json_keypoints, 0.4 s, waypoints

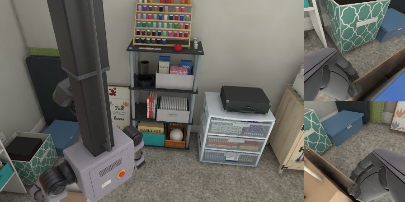R 522 -188 270, 8 67 -74, 88 -40 -26, 2, tips 15 41 123, 21 59 125, 5 57 126, -11 52 122, -29 53 109. L 532 136 260, 1 -63 -78, -88 -37 28, 0, tips 15 -39 124, 21 -55 125, 5 -52 125, -11 -50 122, -29 -50 110. Base. Camera -707 325 1679, 61 -57 -55, -68 -74 1
{"right": {"points": [511.9, -268.3, 358.9, 512.3, -183.7, 273.1, 531.6, -192.6, 267.3], "thumb": [15.5, 41.1, 122.8], "index": [21.5, 58.8, 125.3], "middle": [5.0, 57.4, 126.2], "ring": [-11.2, 52.2, 122.0], "little": [-29.3, 52.8, 109.0]}, "left": {"points": [530.9, 211.3, 353.2, 523.6, 132.4, 262.6, 541.3, 139.8, 256.9], "thumb": [14.9, -39.1, 124.0], "index": [21.2, -55.4, 125.2], "middle": [5.0, -52.3, 125.0], "ring": [-11.0, -50.0, 121.6], "little": [-28.7, -50.2, 109.7]}, "base": [0.0, 0.0, 0.000]}

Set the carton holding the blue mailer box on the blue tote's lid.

{"right": {"points": [514.2, -270.1, 423.6, 514.4, -185.4, 338.1, 531.9, -193.3, 332.7], "thumb": [18.3, 63.4, 112.2], "index": [20.5, 42.5, 118.6], "middle": [5.0, 45.0, 120.0], "ring": [-11.2, 47.2, 120.0], "little": [-29.3, 52.7, 109.0]}, "left": {"points": [534.3, 211.6, 417.7, 526.8, 132.7, 327.0, 544.5, 140.1, 321.3], "thumb": [18.5, -66.7, 111.3], "index": [20.2, -40.7, 118.5], "middle": [5.0, -44.0, 120.8], "ring": [-11.0, -45.3, 119.7], "little": [-28.2, -49.7, 109.6]}, "base": [0.2, -0.1, 0.000]}
